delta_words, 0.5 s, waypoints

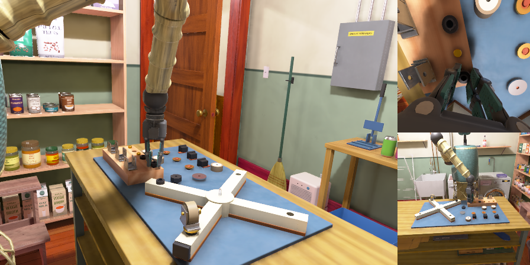R -144 370 1010, 0 100 0, 100 0 5, 23. Base. Camera 449, 1 25 97, 100 -5 0

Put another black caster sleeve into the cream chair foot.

R right 9 up 48 near 7 close 23 B500500500
